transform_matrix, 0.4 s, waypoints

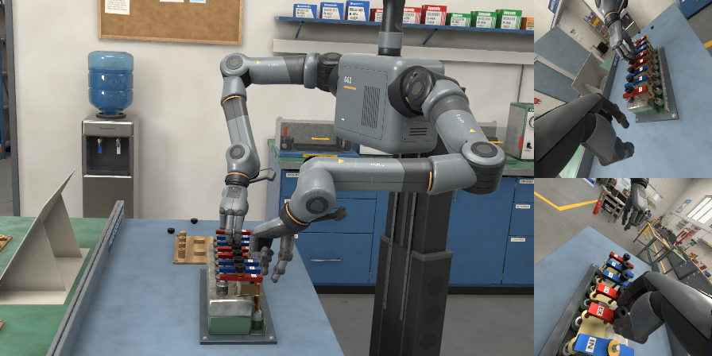R 464 -35 177, 1 0 -100, 58 82 0, 21, tips 15 29 123, 25 66 125, 6 66 123, -13 42 57. L 538 299 217, 17 4 -98, -25 97 0, 13, tips 16 -26 123, 25 -67 125, 6 -43 74, -13 -40 67. Base. Camera 1128 1417 719, -44 -87 -23, -89 45 5
right matrix: -0.816 0.577 0.006 0.464 0.577 0.817 -0.004 -0.035 -0.007 0.000 -1.000 0.177; gripper: 0.021; thumb: 0.015 0.029 0.123; index: 0.025 0.066 0.125; middle: 0.006 0.066 0.123; ring: -0.013 0.042 0.057
left matrix: -0.953 -0.251 0.171 0.538 -0.247 0.968 0.043 0.299 -0.176 -0.001 -0.984 0.217; gripper: 0.013; thumb: 0.016 -0.026 0.123; index: 0.025 -0.067 0.125; middle: 0.006 -0.043 0.074; ring: -0.013 -0.040 0.067
base: 0.000 0.000 0.000

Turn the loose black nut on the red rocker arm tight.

right matrix: -0.998 -0.065 0.003 0.467 -0.065 0.998 -0.001 -0.035 -0.003 -0.001 -1.000 0.178; gripper: 0.020; thumb: 0.016 0.029 0.123; index: 0.025 0.066 0.124
left matrix: -0.953 -0.251 0.170 0.539 -0.248 0.968 0.043 0.300 -0.175 -0.002 -0.984 0.217; ring: -0.013 -0.040 0.066
